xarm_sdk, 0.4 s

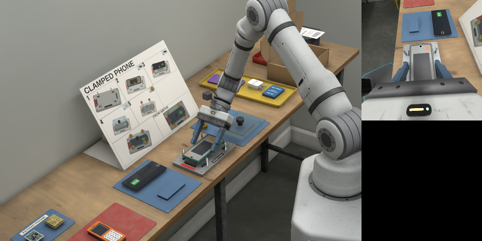R 498 -227 48, 28 66 -70, 92 -39 0, 70. Base. Camera 68 1346 1175, 26 -81 -53, -96 -26 -7
arm.set_servo_cartesian([498.4, -227.0, 47.7, -180.0, -45.7, 67.1])
arm.set_gripper_position(538)
base.move(0.0, 0.0, 0.0)

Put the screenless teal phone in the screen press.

arm.set_servo_cartesian([497.7, -228.3, 41.6, -180.1, -45.6, 67.2])
arm.set_gripper_position(470)
base.move(0.1, 0.0, 0.0)
